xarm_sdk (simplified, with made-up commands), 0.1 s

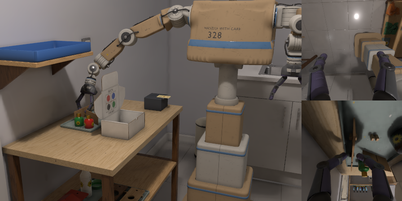R 286 -728 46, 49 -3 -87, 5 100 0, 23, tips 0 -20 146, 0 20 146. L 278 299 217, 0 0 -100, 0 -100 0, 126, tips 0 75 146, 0 -74 147. Base. Camera 1704 236 574, -89 -36 -27, -37 93 0
right.set_servo_cartesian([285.9, -728.4, 46.5, -179.9, 29.6, 177.2])
right.set_gripper_position(157)
right.move_thumb(0.0, -20.3, 145.9)
right.move_index(0.0, 19.6, 146.4)
left.set_servo_cartesian([278.5, 298.9, 217.2, 180.0, 0.1, 0.1])
left.set_gripper_position(850)
left.move_thumb(0.0, 74.6, 146.0)
left.move_index(0.0, -74.0, 146.6)
base.move(0.0, 0.0, 0.0)

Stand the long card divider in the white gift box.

right.set_servo_cartesian([286.1, -728.7, 46.9, -179.8, 29.7, 177.2])
right.set_gripper_position(142)
right.move_thumb(0.0, -18.0, 145.9)
right.move_index(0.0, 17.3, 146.5)
left.set_servo_cartesian([278.5, 298.7, 217.2, 179.9, 0.0, 0.1])
base.move(-0.2, -0.1, 0.0)
